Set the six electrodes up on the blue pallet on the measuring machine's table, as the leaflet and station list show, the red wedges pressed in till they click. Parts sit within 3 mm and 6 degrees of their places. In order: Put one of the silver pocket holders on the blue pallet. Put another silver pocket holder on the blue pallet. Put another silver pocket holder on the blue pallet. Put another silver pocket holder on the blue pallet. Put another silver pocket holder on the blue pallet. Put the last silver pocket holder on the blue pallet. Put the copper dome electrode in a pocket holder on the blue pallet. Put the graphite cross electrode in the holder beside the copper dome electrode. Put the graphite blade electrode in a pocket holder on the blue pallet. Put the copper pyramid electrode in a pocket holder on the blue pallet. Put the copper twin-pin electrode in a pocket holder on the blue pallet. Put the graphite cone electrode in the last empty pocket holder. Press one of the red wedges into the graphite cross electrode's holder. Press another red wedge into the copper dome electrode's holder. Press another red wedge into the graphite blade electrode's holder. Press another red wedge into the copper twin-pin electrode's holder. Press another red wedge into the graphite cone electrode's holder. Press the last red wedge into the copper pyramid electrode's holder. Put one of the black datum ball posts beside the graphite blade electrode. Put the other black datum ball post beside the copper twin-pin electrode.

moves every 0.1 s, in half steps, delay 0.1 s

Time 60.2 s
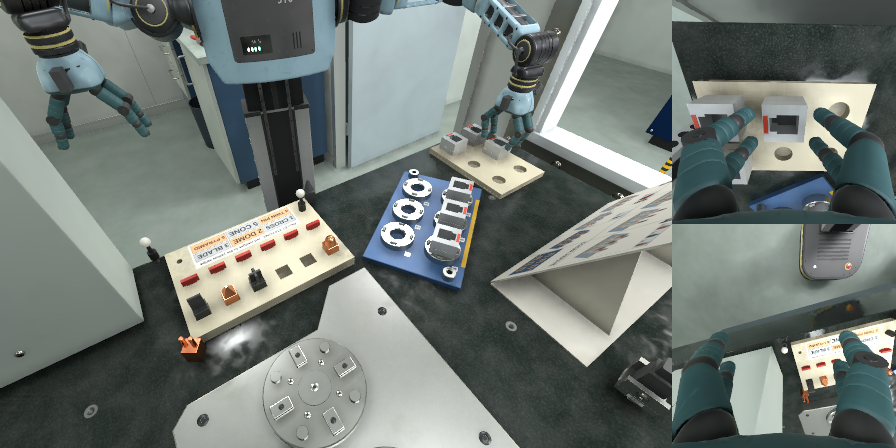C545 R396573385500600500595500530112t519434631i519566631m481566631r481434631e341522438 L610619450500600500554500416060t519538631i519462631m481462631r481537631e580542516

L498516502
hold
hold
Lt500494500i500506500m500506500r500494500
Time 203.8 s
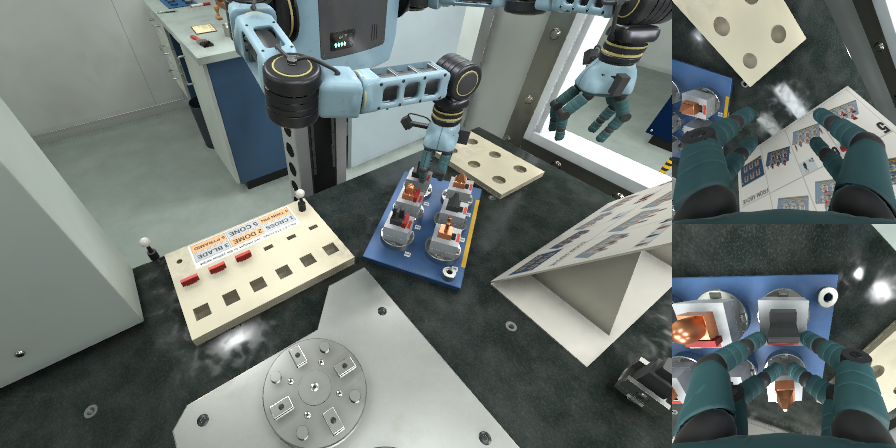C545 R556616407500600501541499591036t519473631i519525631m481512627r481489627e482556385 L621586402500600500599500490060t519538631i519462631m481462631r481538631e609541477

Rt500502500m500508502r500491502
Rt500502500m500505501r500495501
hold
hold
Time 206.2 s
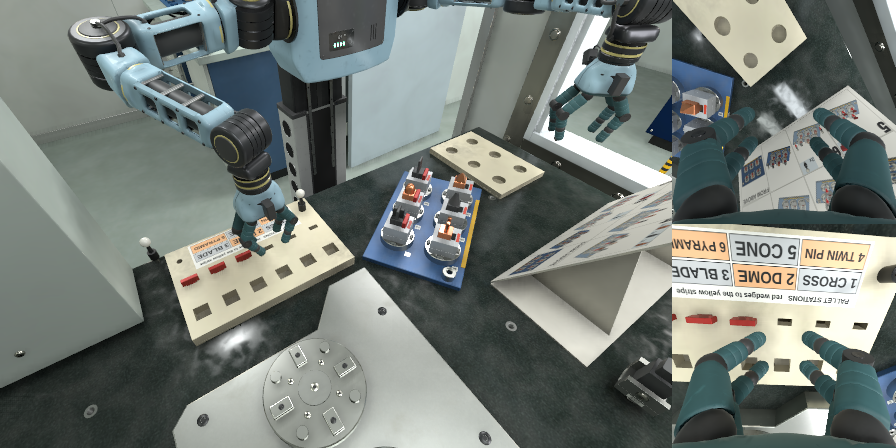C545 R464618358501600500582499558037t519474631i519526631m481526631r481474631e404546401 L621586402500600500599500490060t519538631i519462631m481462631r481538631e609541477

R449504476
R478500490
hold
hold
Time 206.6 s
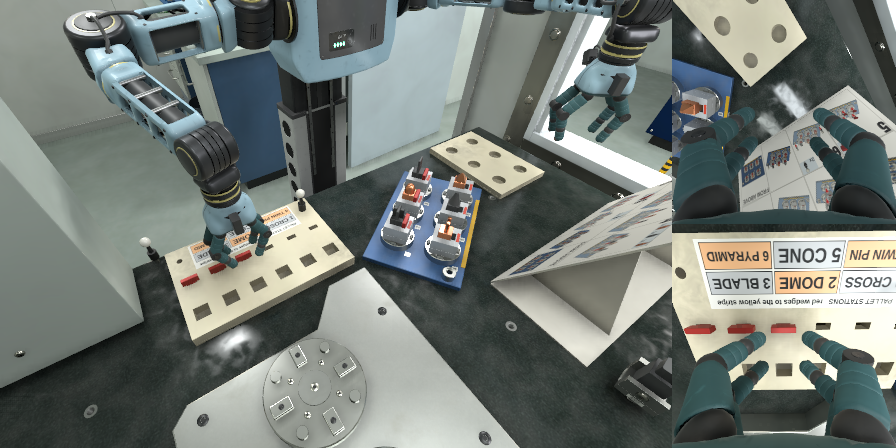C545 R454619353500600500584500554036t519474631i519526631m481526631r481474631e401544405 L621586402500600500599500490060t519538631i519462631m481462631r481538631e609541477

hold
hold
R501500504
R503498506
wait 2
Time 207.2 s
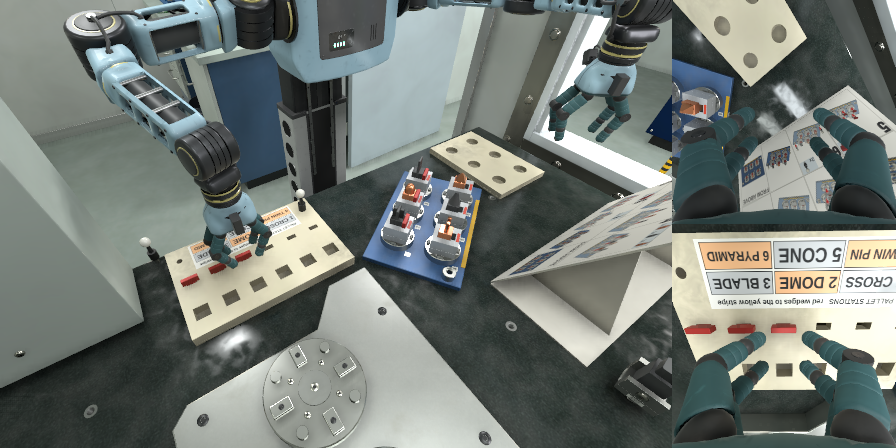C545 R455619353500600500584500554036t519474631i519526631m481526631r481474631e401544405 L621586402500600500599500490060t519538631i519462631m481462631r481538631e609541477

hold
R501508504
R501518504
R501524504
R500524502
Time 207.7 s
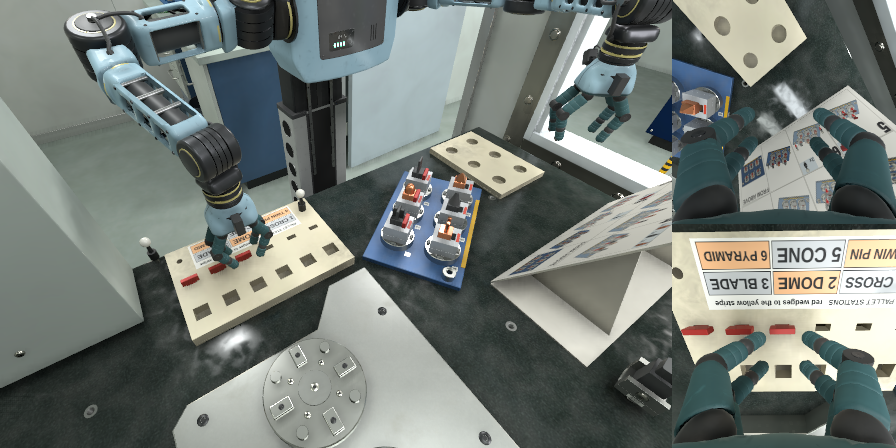C545 R455621353500600500584500554036t519474631i519526631m481526631r481474631e401545405 L621586402500600500599500490060t519538631i519462631m481462631r481538631e609541477

R500524502
R501522504
R501514504
hold
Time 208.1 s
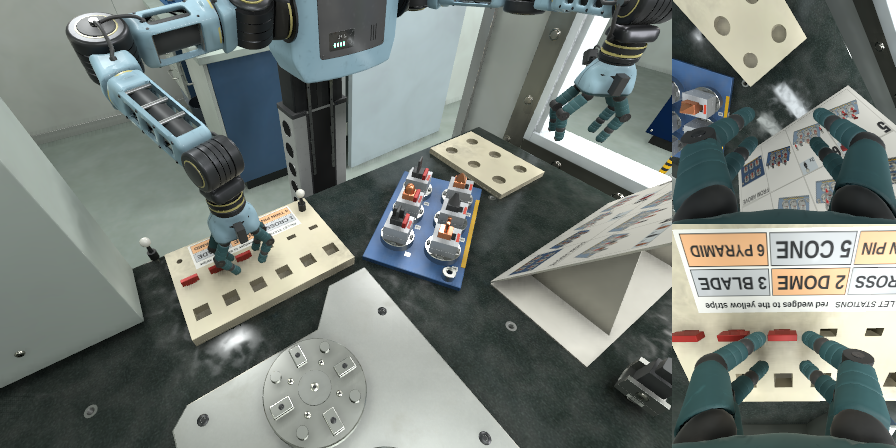C545 R455625353500600500584500554036t519474631i519526631m481526631r481474631e402545404 L621586402500600500599500490060t519538631i519462631m481462631r481538631e609541477

hold
hold
Rt500510500i500494499m500490500r500510500
hold
Rt500505500i500495500m500496500r500504500
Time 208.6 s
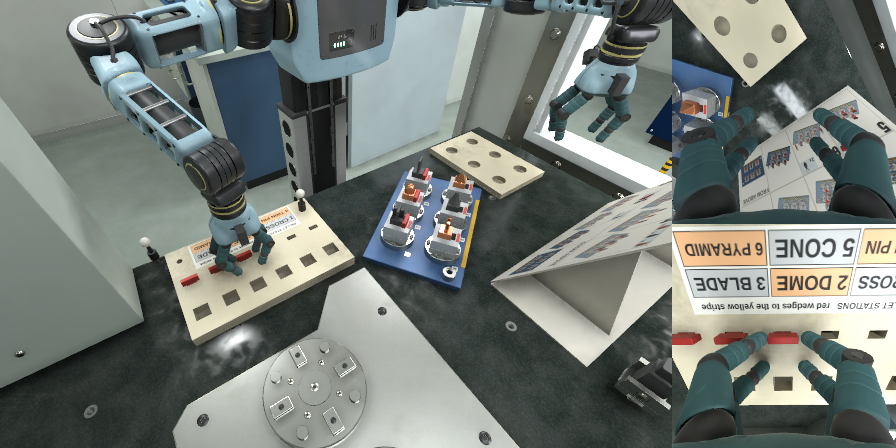C545 R455626353500600500584500554031t519477631i519524631m481522631r481478631e402546404 L621586402500600500599500490060t519538631i519462631m481462631r481538631e609541477

Rt500498499i500501500m500496500r500504500
Rt500509497i500488497m500490497r500510497
Rt500518494i500476491m500478491r500522491
Rt500524491i500468485m500472485r500528485
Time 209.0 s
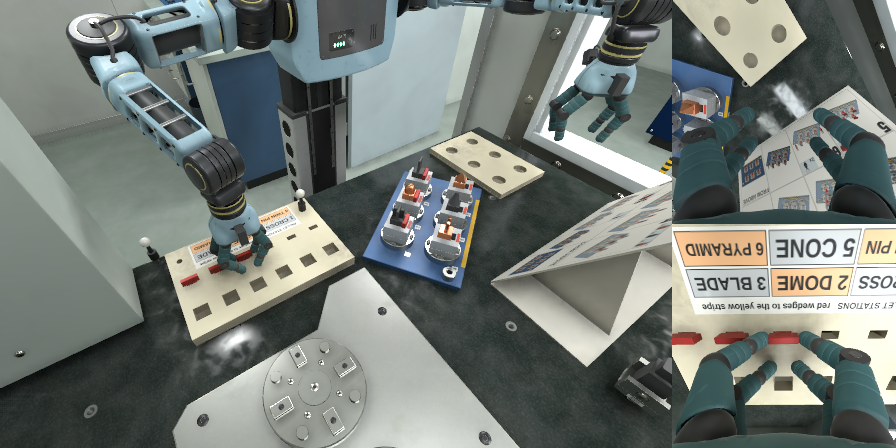C545 R455626353500600500584500554027t519478631i519522631m481513630r481487630e402546404 L621586402500600500599500490060t519538631i519462631m481462631r481538631e609541477

Rm500479488r500521488
Rt500523491i500468485
hold
R503492504
R503478504
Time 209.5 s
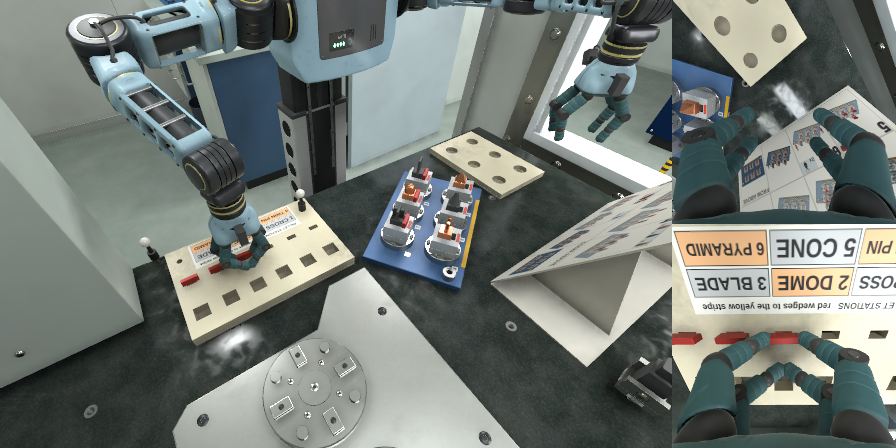C545 R455626353500600500584500554025t519480631i519521631m481505626r481495626e402546404 L621586402500600500599500490060t519538631i519462631m481462631r481538631e609541477

R503454504
R503426504
R521404504500496498500
R552392505500492500500
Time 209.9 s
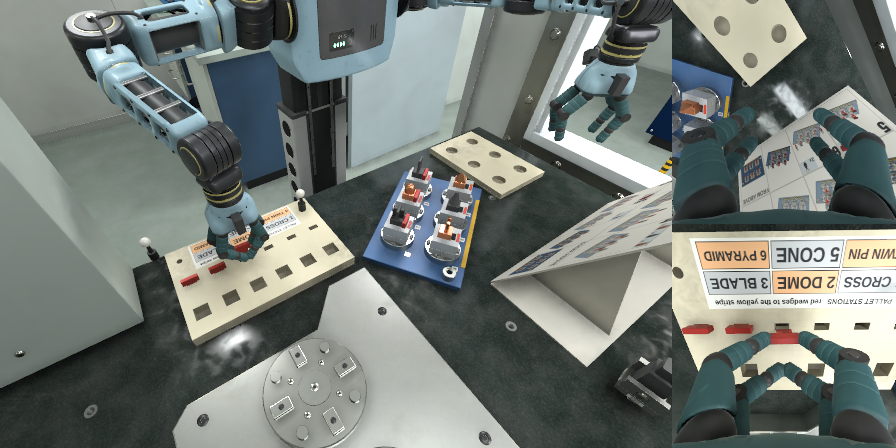C545 R456615353500600499584500554025t519480631i519522631m481505626r481495626e401544405 L621586402500600500599500490060t519538631i519462631m481462631r481538631e609541477

R595394508500484500500
R634400509500478502500e572510424 Le495500497
R662420510500474500500e600510407
R674444510500474500500e624506405
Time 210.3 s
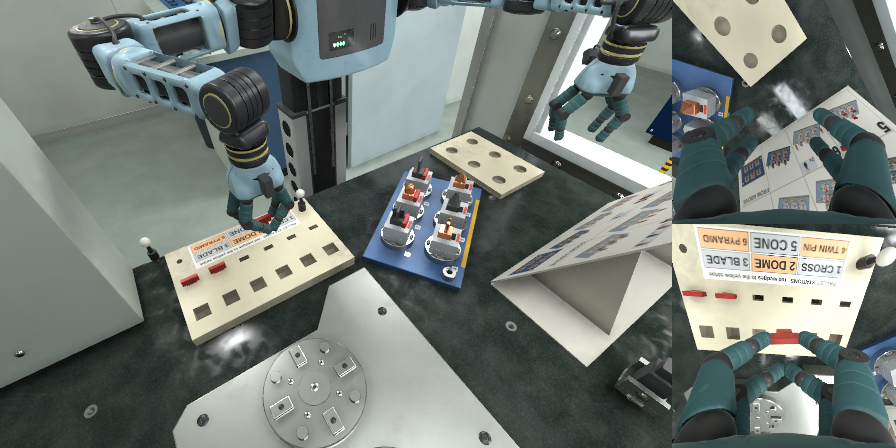C545 R472599354500600499579500562025t519480631i519522631m481505626r481495626e406545399 L621586402501600500599499490060t519538631i519462631m481462631r481538631e609541477

R677470512500472500500e635508415
R677486514500472500500e648506427
R677494514500472500500e656502442
R677498514500472498500
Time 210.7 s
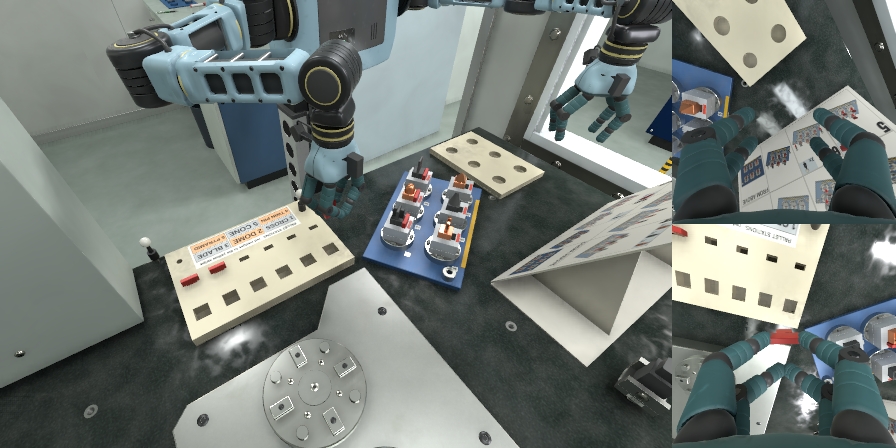C545 R507594356499600500566500576025t519480631i519522631m481505626r481495626e436546381 L621586402501600500599499490060t519538631i519462631m481462631r481538631e609541477

R677498514500472498500
R677498514498472498500
R675498514498472498500
R673498512498472498500
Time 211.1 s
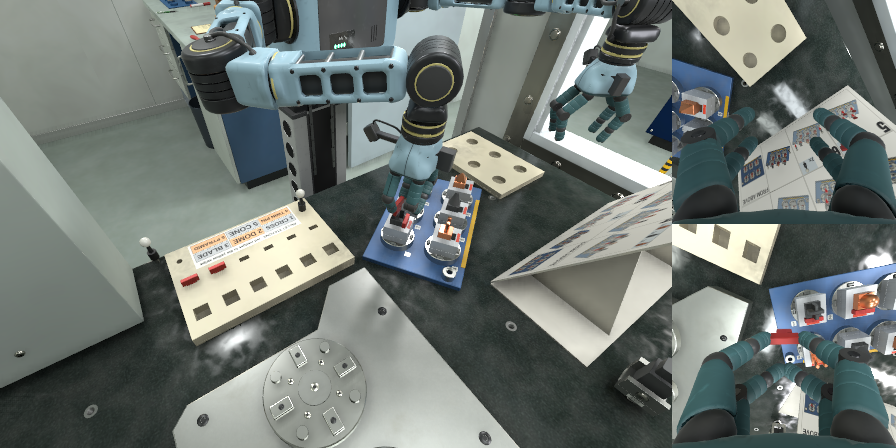C545 R535594357499600501553500585025t519480631i519522631m481505626r481495626e458546378 L621586402501600500599499490060t519538631i519462631m481462631r481538631e609541477

R648500513498476498500
R609504509497482496500
R566522507
R529554503497494496500
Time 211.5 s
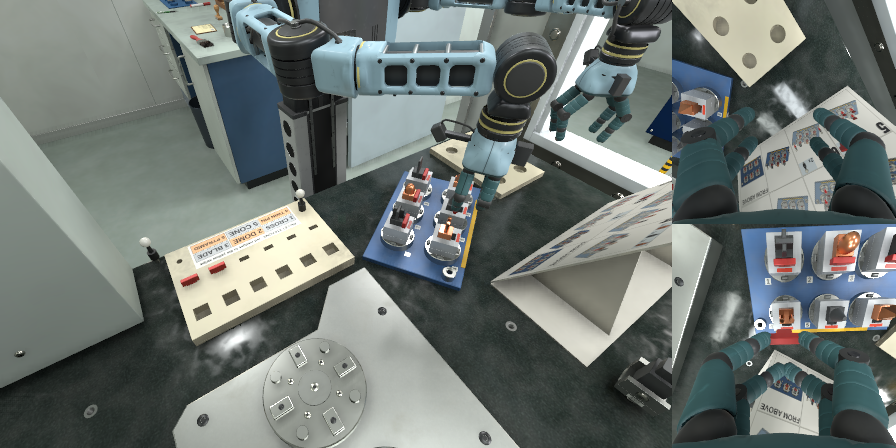C545 R560594359498600502541499591025t519480631i519522631m481505626r481495626e487544386 L622586402500600500599500490060t519538631i519462631m481462631r481538631e609541477

R506576501
R498582498498500498500
R496562499
R496536501
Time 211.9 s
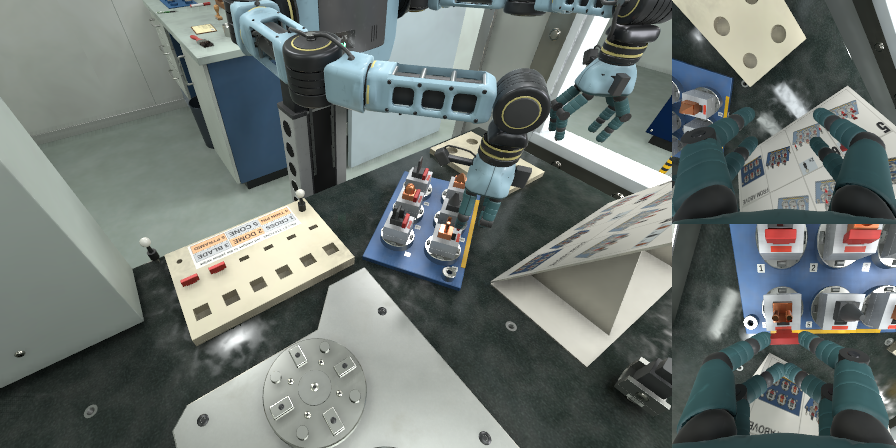C545 R562607359499600501540500592025t519480631i519522631m481505626r481495626e491549389 L621586402500600500599500490060t519538631i519462631m481462631r481538631e609541477

hold
hold
hold
hold
hold
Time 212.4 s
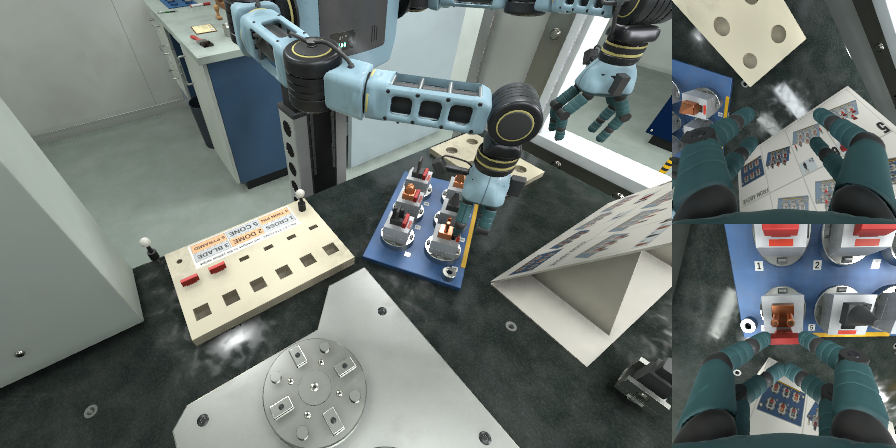C545 R562610359499600500540500592025t519480631i519522631m481505626r481495626e491551389 L621586402500600500599500490060t519538631i519462631m481462631r481538631e609541477

hold
hold
R494498501
hold
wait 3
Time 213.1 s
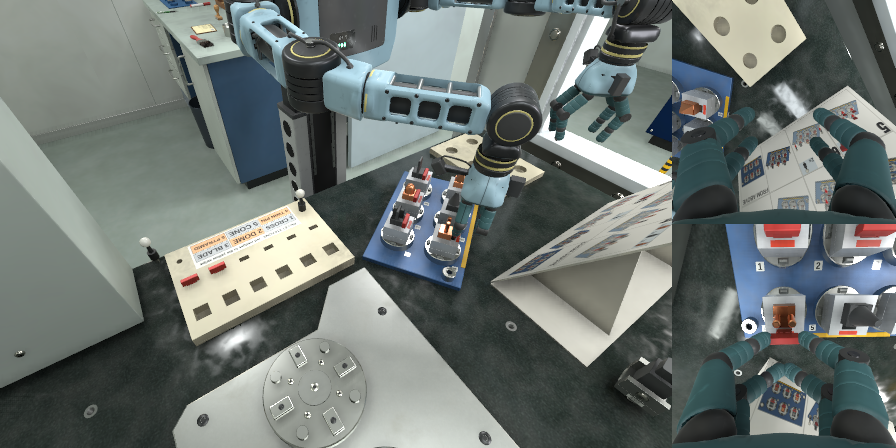C545 R561610359499600500540500592025t519480631i519522631m481505626r481495626e491551388 L621586402500600500599500490060t519538631i519462631m481462631r481538631e609541477

R494498503
R490500504498502500500
R490504504
R494508503
R496510503
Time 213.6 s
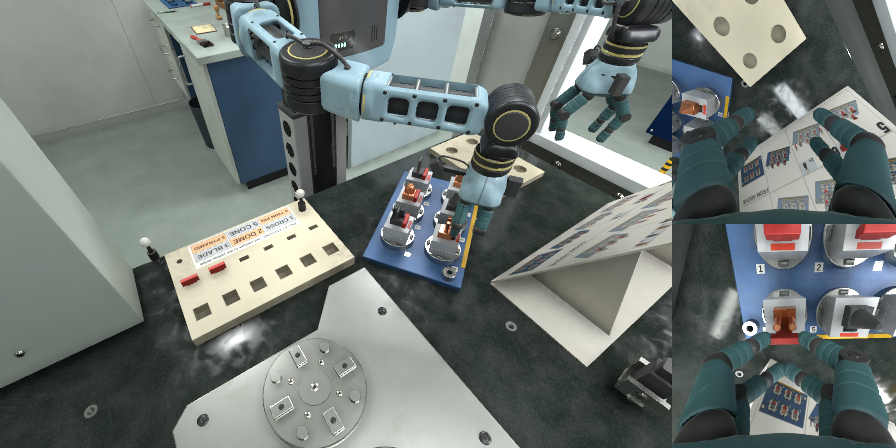C545 R561610359499600499541501591025t519480631i519522631m481505626r481495626e490552388 L621586402500600500599500490060t519538631i519462631m481462631r481538631e609541477

R496512503
hold
R496506503
hold
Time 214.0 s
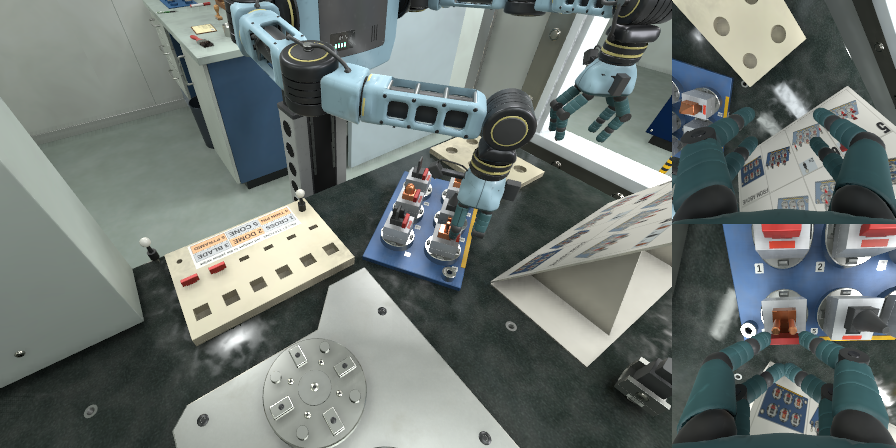C545 R561612359499600499541501591025t519480631i519522631m481505626r481495626e490552388 L621586402500600500599500490060t519538631i519462631m481462631r481538631e609541477

hold
hold
R496508501
R496518501
R496526501
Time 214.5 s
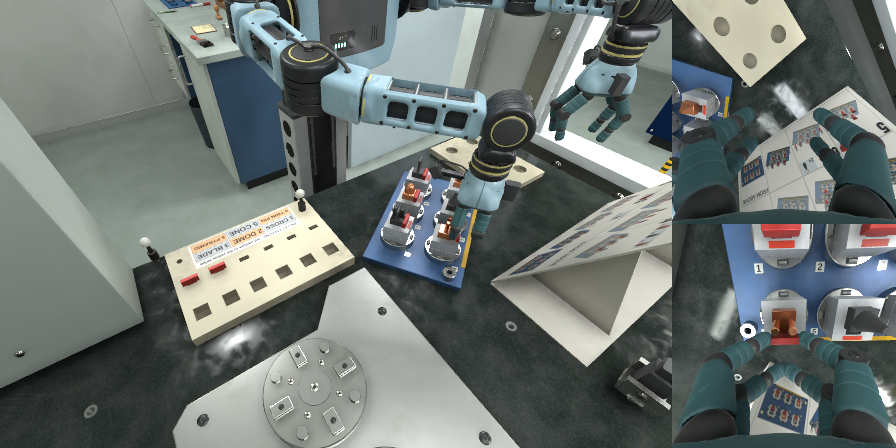C545 R561613359499600499541501591025t518480631i519522631m481505626r481495626e490552388 L621586402500600500599500490060t519538631i519462631m481462631r481538631e609541477

R498524502
R498516502
hold
hold
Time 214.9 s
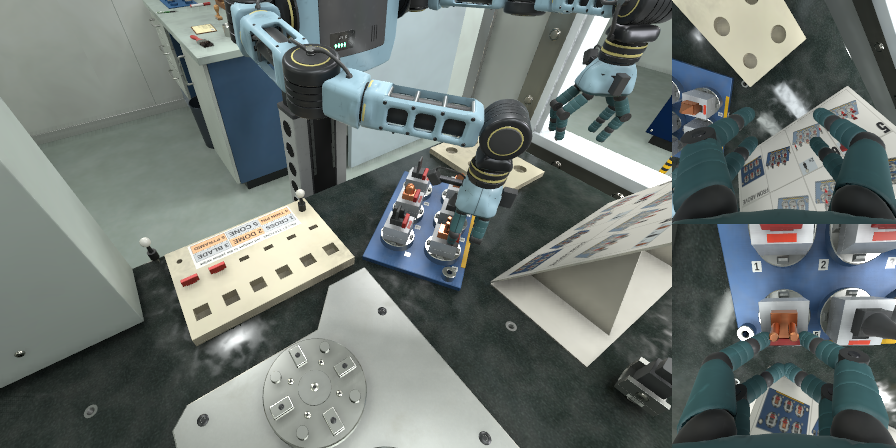C545 R561616359499600500541501591025t518480631i519522631m481505626r481495626e490554389 L621586402500600500599500490060t519538631i519462631m481462631r481538631e609541477

hold
R496502503
R496496503
R496492503
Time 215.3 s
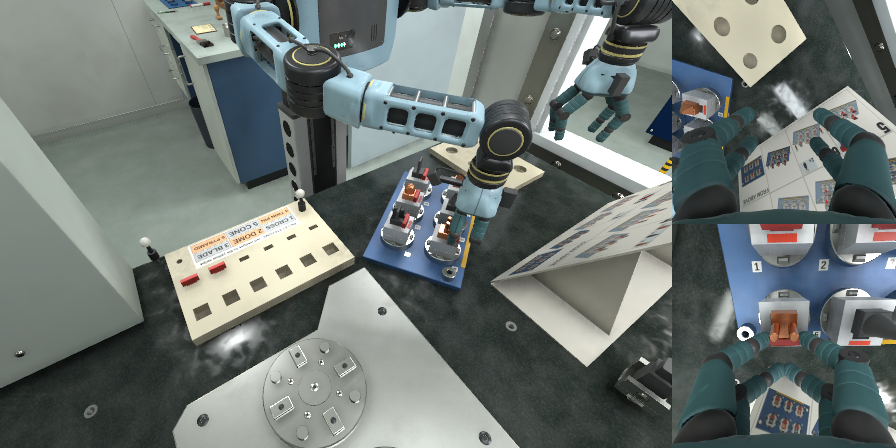C545 R561616359499600500541501591025t518480631i519522631m481505626r481495626e491554389 L621586402500600500599500490060t519538631i519462631m481462631r481538631e609541477

R496490503
hold
hold
Ri500467483
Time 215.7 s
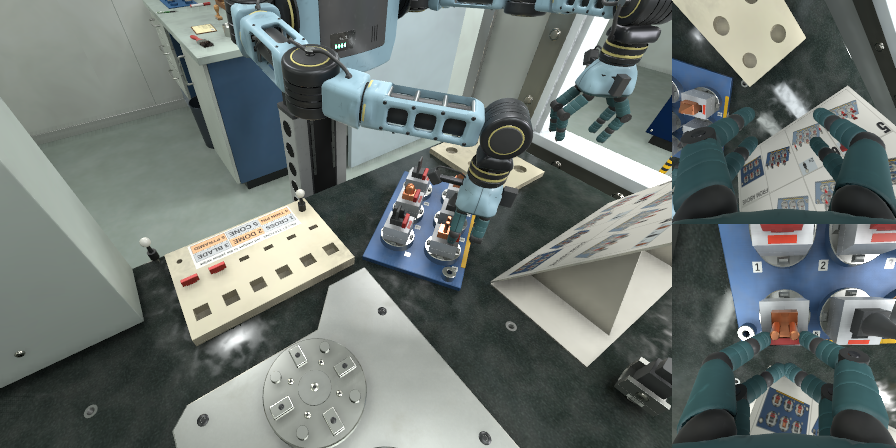C545 R561615359499600500541501591025t518480631i519522631m481505626r481495626e490554388 L621586402500600500599500490060t519538631i519462631m481462631r481538631e609541477

hold
hold
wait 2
R496500503
R496502503t500516494i500474489m500487493r500513493
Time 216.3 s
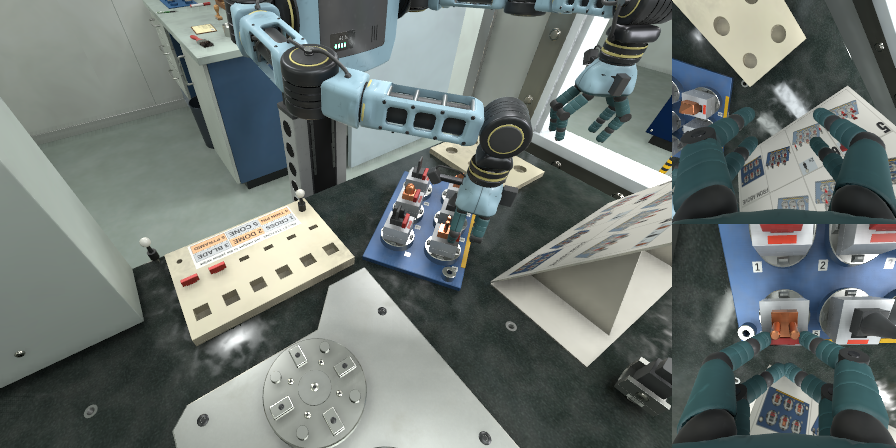C545 R561615359499600499541501591025t519480631i519522631m481505626r481495626e490554388 L621586402500600500599500490060t519538631i519462631m481462631r481538631e609541477

R496502503t500506498i500491497m500496498r500504498
Rt500499500i500501500m500501500r500499500
Rt500497500i500503500m500503500r500497500
Rt500495500i500505500m500505500r500495500
Rt500493500i500507500m500514503r500486503
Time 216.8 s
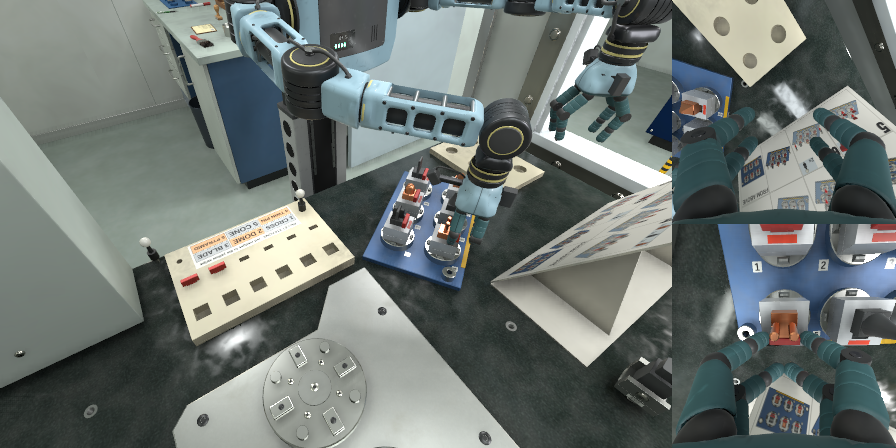C545 R561615359499600499541501591031t519477631i519525631m481508627r481492627e490554388 L621586402500600500599500490060t519538631i519462631m481462631r481538631e609541477

R498500502t500495500i500504500m500515504r500485504
Rt500499500i500499500m500513503r500487503
Rm500509502r500492502
Rr500495501
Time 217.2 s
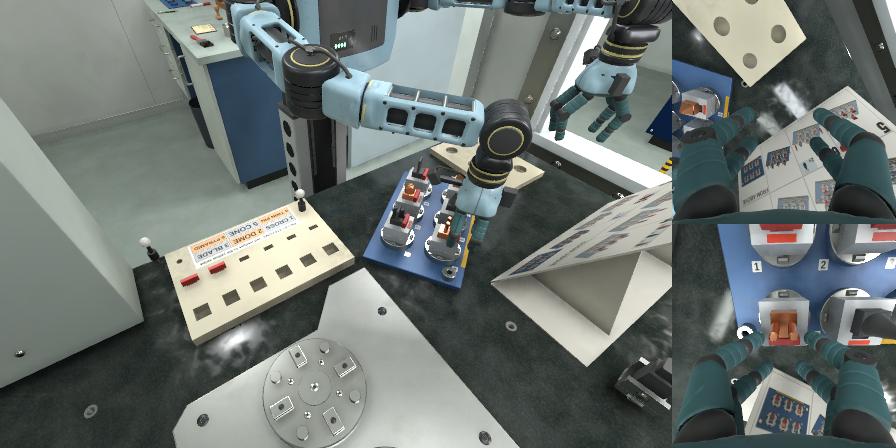C545 R561616359499600499541501591039t519473631i519528631m481522630r481478630e490554388 L621586402500600500599500490060t519538631i519462631m481462631r481538631e609541477

hold
hold
R496462503m500501500
R494428501r500499500
R482408499500502500500
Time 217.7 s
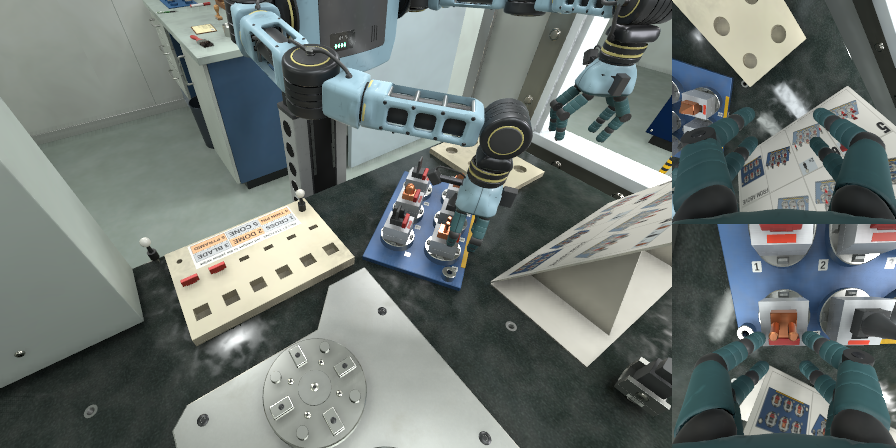C545 R561614359499600499541501591037t519473631i519526631m481526631r481475631e490553388 L621586402500600500599500490060t519538631i519462631m481462631r481538631e609541477

R459418499500506500500
R415448492502512500500
R372480488502518500500
R339506483502522500500
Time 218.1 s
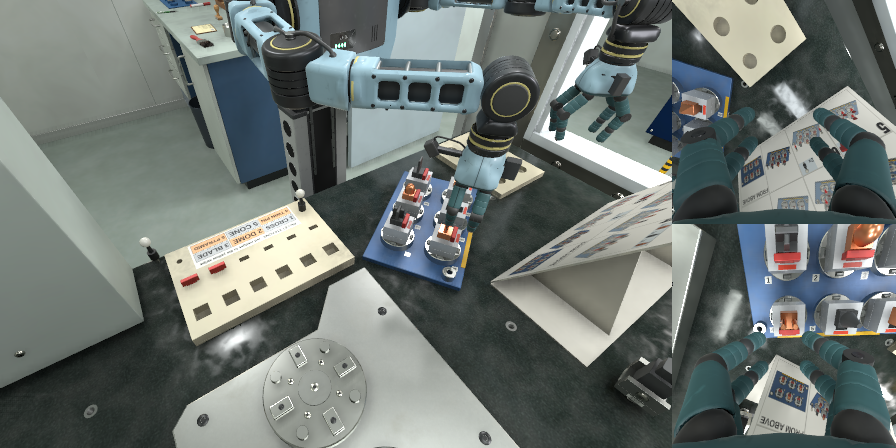C545 R555600358500600499544501590037t519473631i519526631m481526631r481474631e482547384 L621586402500600500599500490060t519538631i519462631m481462631r481538631e609541477

R324518482502524500500
R320526483502526502500
R320532483502526502500
R323540484502526502500
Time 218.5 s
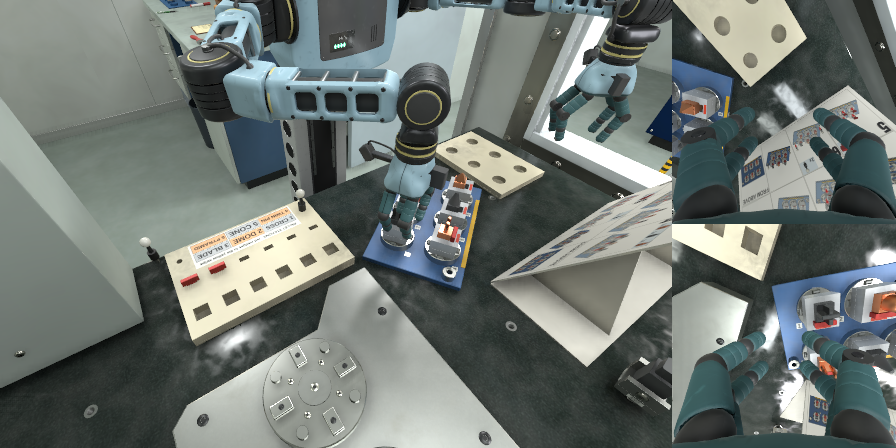C545 R526602355501600499556501583037t519473631i519526631m481526631r481474631e452549379 L621586402500600500599500490060t519538631i519462631m481462631r481538631e609541477

R322544482502526502500
R320546483502526502500
R320546483502524502500
R323542484502524502500
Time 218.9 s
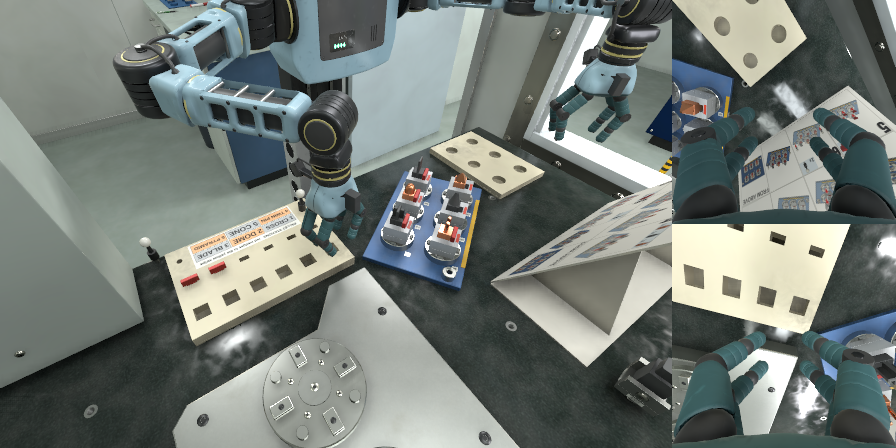C545 R495610351501600499568500573037t519473631i519526631m481526631r481474631e425550386 L621586402500600500599500490060t519538631i519462631m481462631r481538631e609541477

R325536484502524502500
R327528484500526502500
R333522485500524502500
R364514489500520502500
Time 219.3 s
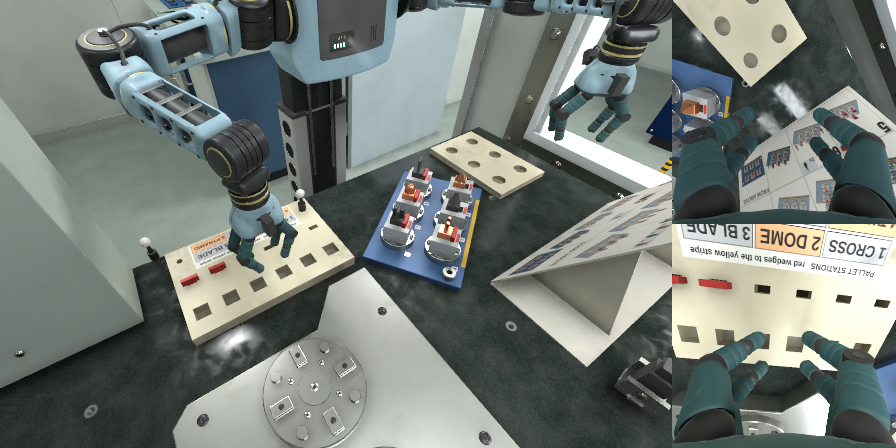C545 R464617348501600500578499562037t519473631i519526631m481526631r481474631e407547399 L621586402500600500599500490060t519538631i519462631m481462631r481538631e609541477

R403508493500514502500
R447504497
hold
hold
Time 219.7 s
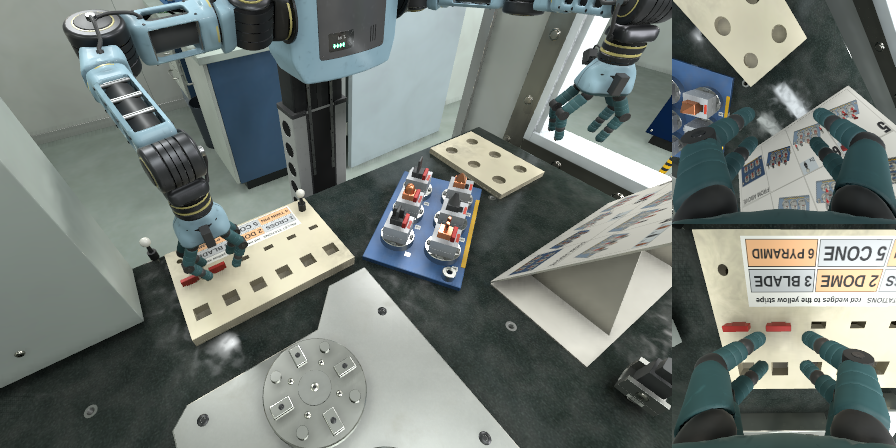C545 R444619346501600500584499554037t519473631i519526631m481526631r481474631e400544406 L621586402500600500599500490060t519538631i519462631m481462631r481538631e609541477

R498498502
hold
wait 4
R505498503
hold
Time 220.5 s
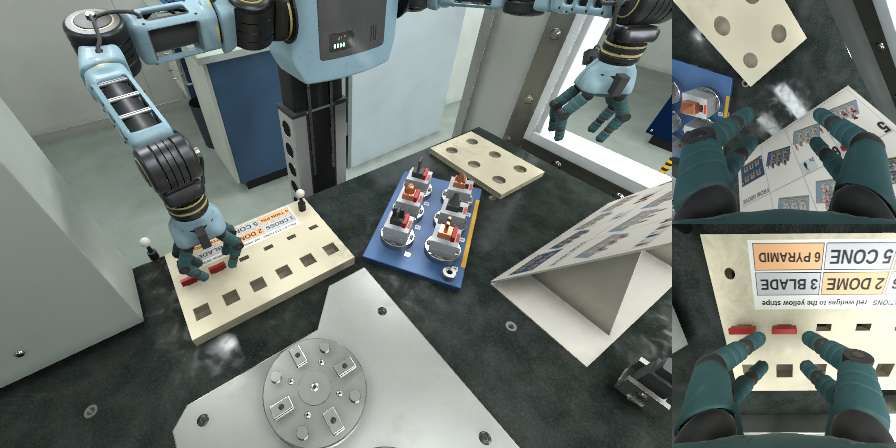C545 R443619346500600500584500554037t519473631i519526631m481526631r481474631e400544406 L621586402500600500599500490060t519538631i519462631m481462631r481538631e609541477

R505498503
hold
hold
hold
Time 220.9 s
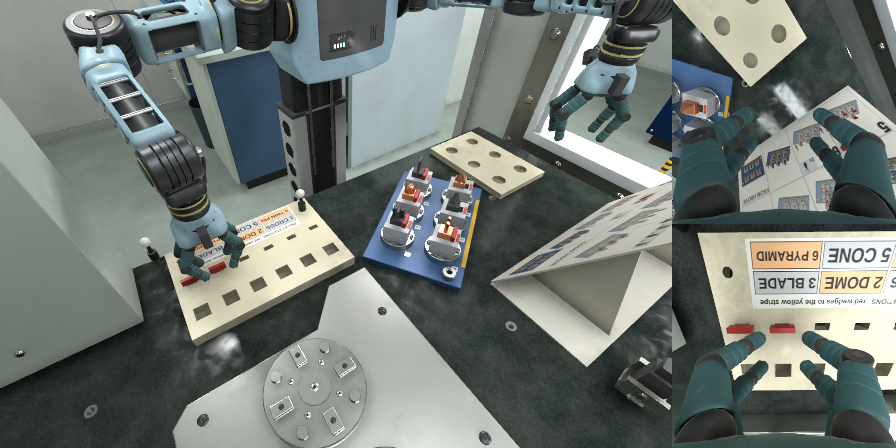C545 R444619346500600500584500554037t519473631i519526631m481526631r481474631e400544406 L621586402500600500599500490060t519538631i519462631m481462631r481538631e609541477

R500506502498500498500
R500516502
R498524502
R500526502
R500524502
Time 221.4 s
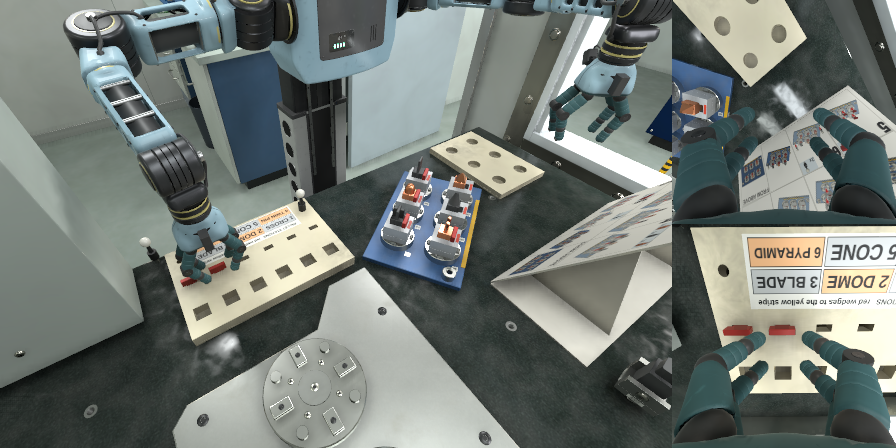C545 R444622346501600500584500554037t519473631i519526631m481526631r481474631e400545406 L621586402500600500599500490060t519538631i519462631m481462631r481538631e609541477

R500520502
R500514502
hold
hold
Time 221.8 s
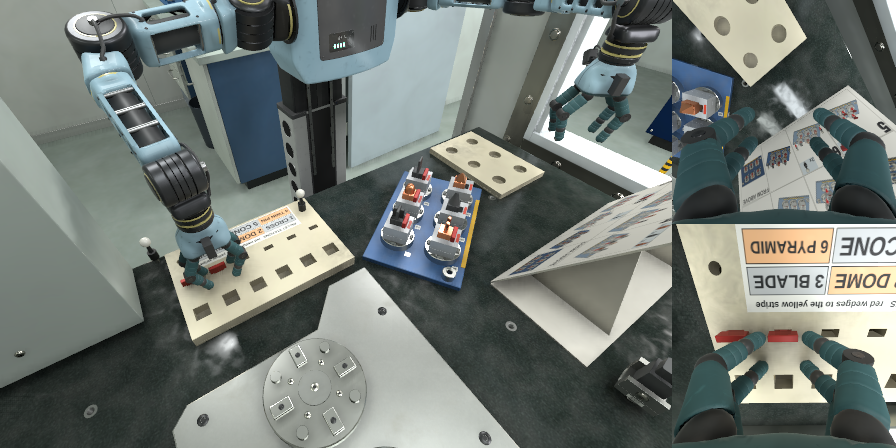C545 R443626346501600500584500554037t519473631i519526631m481526631r481474631e401545405 L621586402500600500599500490060t519538631i519462631m481462631r481538631e609541477

hold
Rt500506500i500494500m500494500r500506500
Rt500511500m500490500r500510500
Rt500505500i500494500m500495500r500505500
Rt500499500i500499500m500495500r500505500
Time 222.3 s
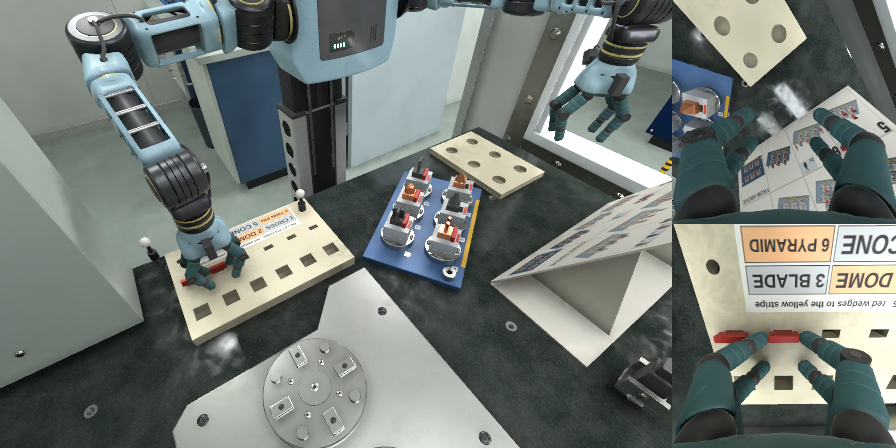C545 R443626346501600500584500554029t519478631i519523631m481522631r481478631e401545405 L621586402500600500599500490060t519538631i519462631m481462631r481538631e609541477

Rt500505498i500492497m500495498r500505498
R501498504t500514495i500480492m500483493r500517493
Rt500522491i500470486m500474487r500526487
Rt500523491i500468485m500475487r500525487
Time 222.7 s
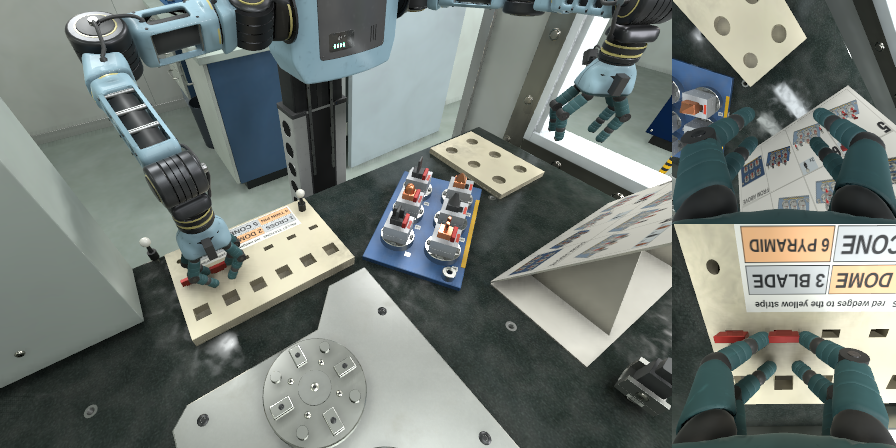C545 R444626346501600500584500554027t519478631i519522631m481514629r481486629e401545405 L621586402500600500599500490060t519538631i519462631m481462631r481538631e609541477

Rt500523491i500468485m500484491r500516491
Rt500522491
hold
Ri500467484
hold
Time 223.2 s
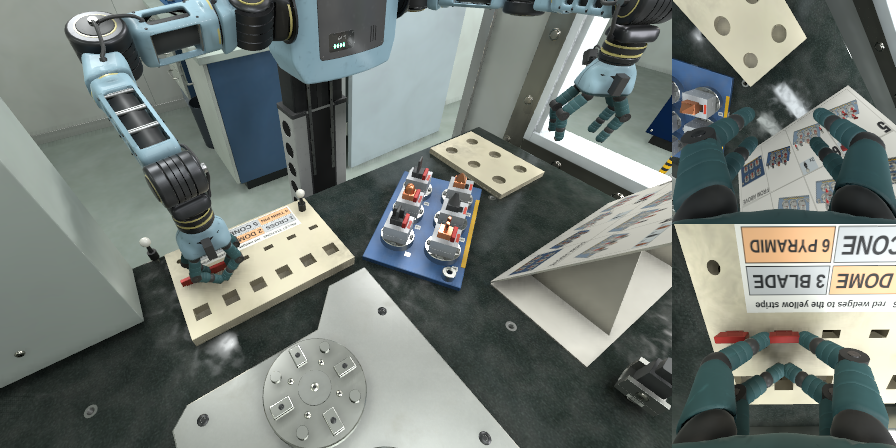C545 R443626346501600500584500554025t519480630i519521631m481505626r481495626e401545405 L621586402500600500599500490060t519538631i519462631m481462631r481538631e609541477

hold
R501460504
R507422505
R530382511500498500500
R560366518500492500500
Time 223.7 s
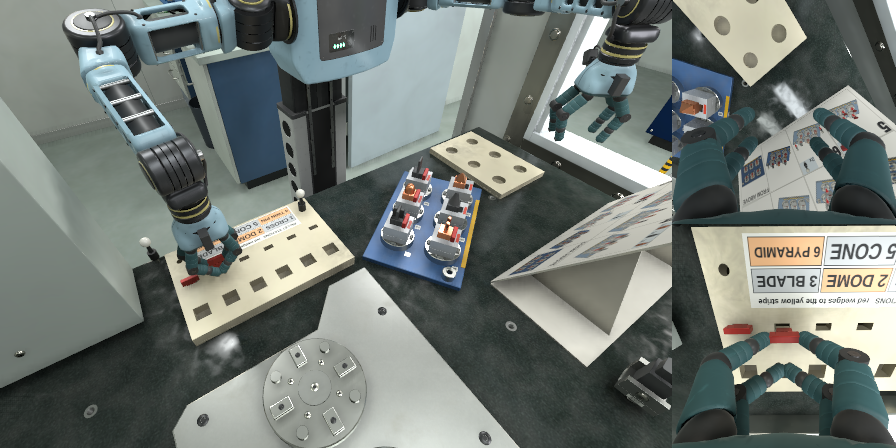C545 R444618346501600499584500554025t519480630i519521631m481505626r481495626e400544406 L621586402500600500599500490060t519538631i519462631m481462631r481538631e609541477

R602374529500486500500
R638398537500480502500
R660438543502478502500e568514423
R668472546502478500500e585514418
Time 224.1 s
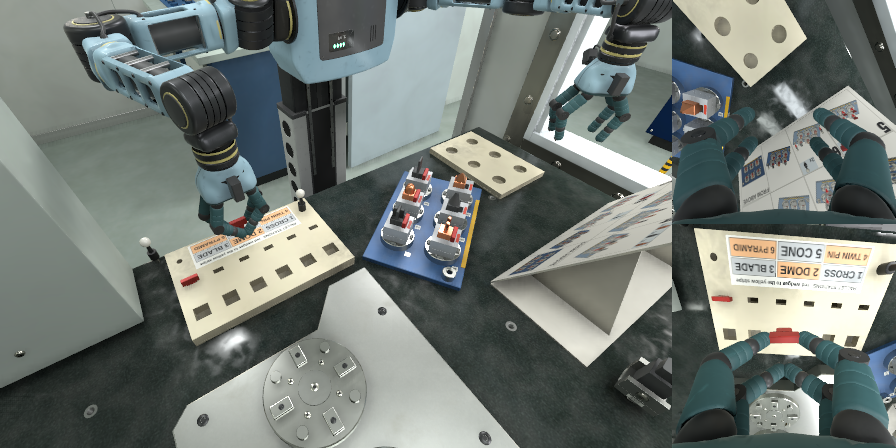C545 R463598351500600499579500561025t519480630i519521631m481505626r481495626e403544403 L621586402500600500599500490060t519538631i519462631m481462631r481538631e609541477

R670492545502478500500e599512418
R671498547500476500500
R671496547500476498500
R671496547500476498500
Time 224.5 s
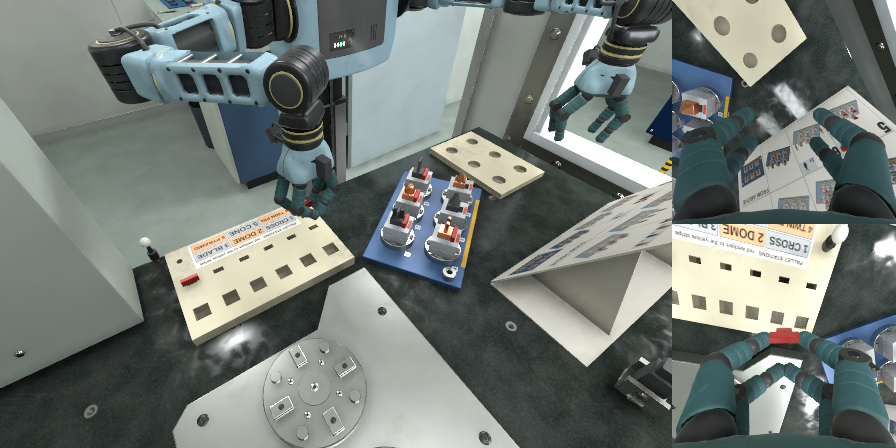C545 R493596358500600500570501572025t519480630i519521631m481505626r481495626e419547389 L621586402501600500599499490060t519538631i519462631m481462631r481538631e609541477

R669498548500478498500
R671500547500478498500
R671500547500478498500
R671500547500476498500
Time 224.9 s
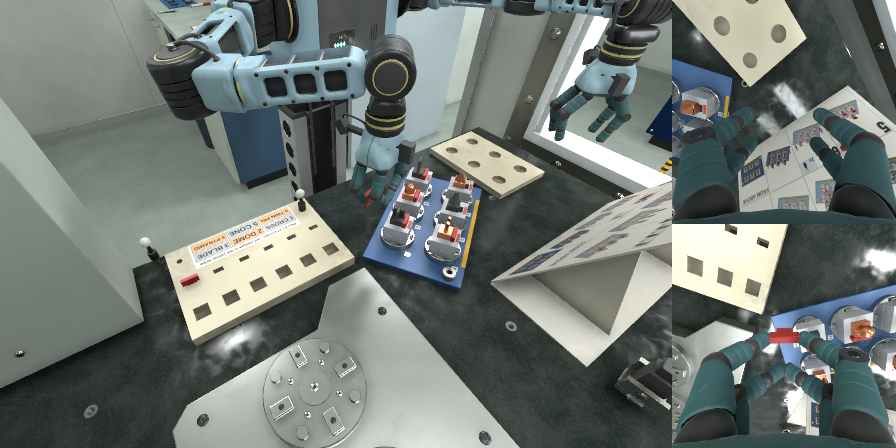C545 R526596366499600500558500581025t519480630i519521631m481505626r481495626e451549379 L621586402501600500599499490060t519538631i519462631m481462631r481538631e609541477

R669498548500476498500
R667498548497478496500
R658498545497480496500
R643500540497480496500
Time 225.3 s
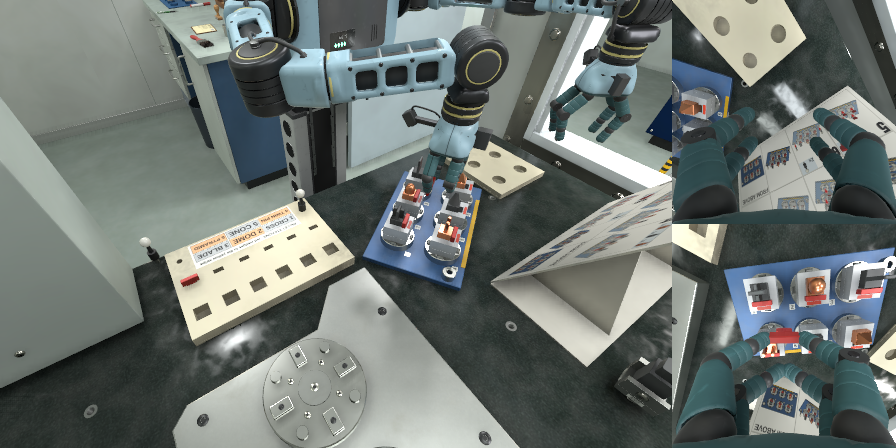C545 R552596373499600501548500588025t519480630i519521631m481505626r481495626e473549381 L621586402500600500599500490060t519538631i519462631m481462631r481538631e609541477

R602500529
R560504518497492496500
R524530508499496496500
R504558501
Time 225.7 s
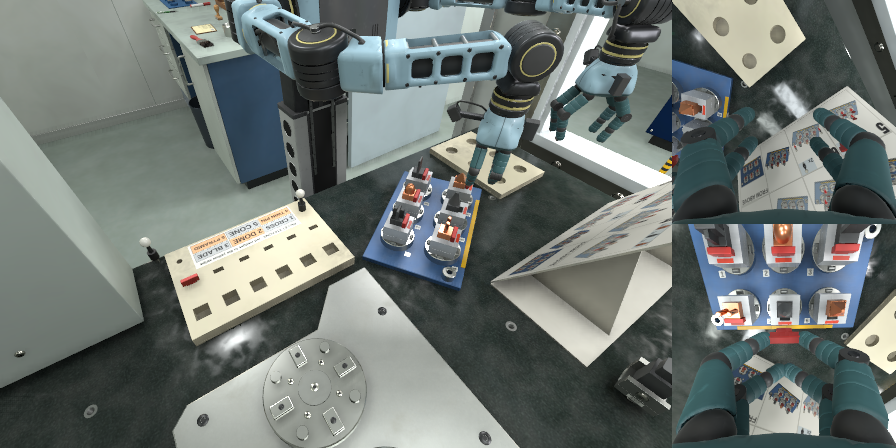C545 R570596378499600500541500591025t519480630i519521631m481505626r481495626e494547390 L622586402500600500599500490060t519538631i519462631m481462631r481538631e609541477

R498574500
R498568500
R498546500
hold
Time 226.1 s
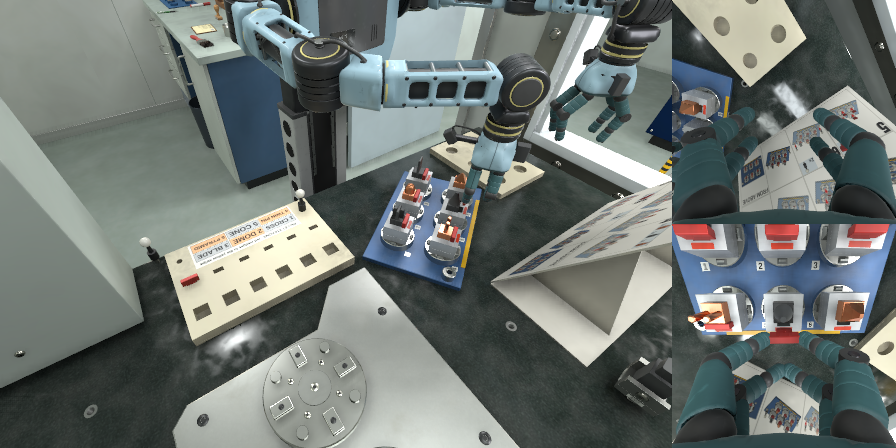C545 R570608378500600501540499592025t519480630i519521631m481505626r481495626e494552391 L621586402500600500599500490060t519538631i519462631m481462631r481538631e609541477

R496506501
hold
hold
hold
hold
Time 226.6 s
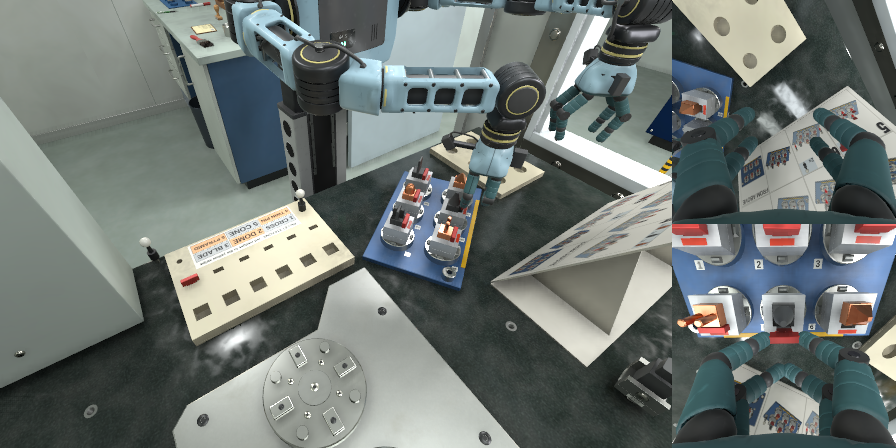C545 R570610378501600500540499592025t519480630i519521631m481505626r481495626e494553391 L621586402500600500599500490060t519538631i519462631m481462631r481538631e609541477

hold
R494498501
hold
R494498501
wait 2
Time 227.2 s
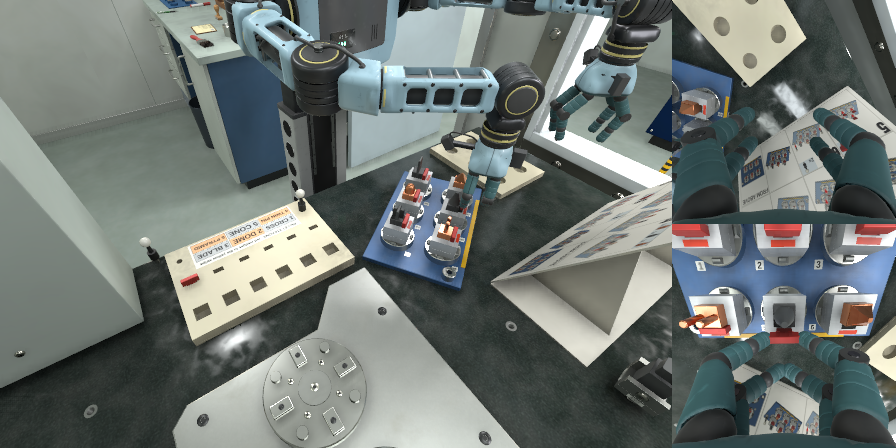C545 R570610378501600500540499592025t519480630i519521631m481505626r481495626e494553391 L621586402500600500599500490060t519538631i519462631m481462631r481538631e609541477

R494498501498500500500
R494500503498502500500
R494502503
R496508503
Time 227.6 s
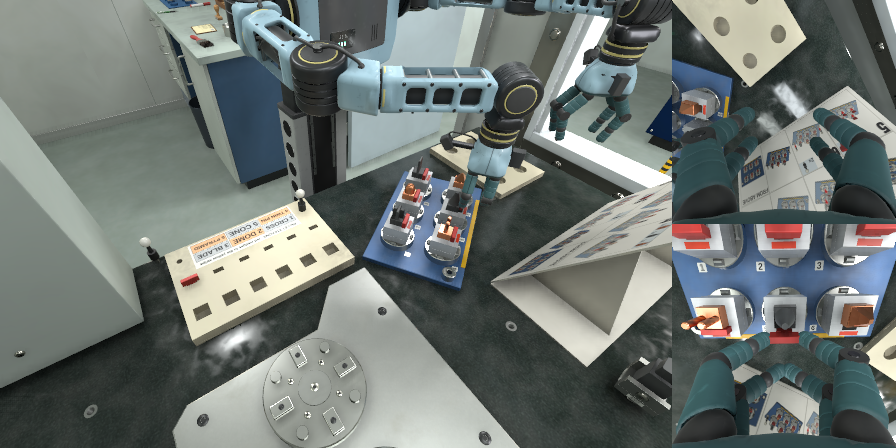C545 R570610378500600499541500591025t519480630i519521631m481505626r481495626e493553390 L621586402500600500599500490060t519538631i519462631m481462631r481538631e609541477

R496510501
R496512503
R496508503
hold
